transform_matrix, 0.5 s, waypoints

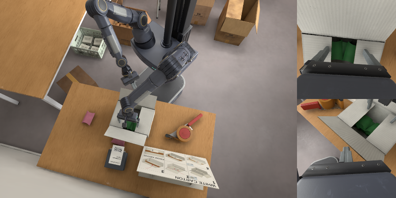R 405 93 137, 17 64 -75, 97 -25 0, 0. L 600 212 113, 23 12 -97, 47 -88 0, 110. Base. Camera 688 476 1226, -25 -24 -94, -67 74 -1
right matrix: 0.188 0.967 0.171 0.405 0.721 -0.255 0.645 0.093 0.667 0.002 -0.745 0.137; gripper: 0.000
left matrix: 0.852 0.472 0.228 0.600 0.455 -0.882 0.125 0.212 0.260 -0.003 -0.966 0.113; gripper: 0.110
base: 0.000 0.000 0.000

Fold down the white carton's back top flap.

right matrix: 0.177 0.972 0.153 0.437 0.722 -0.234 0.651 0.112 0.669 -0.005 -0.743 0.170
left matrix: 0.851 0.473 0.227 0.601 0.456 -0.881 0.125 0.212 0.259 -0.003 -0.966 0.111
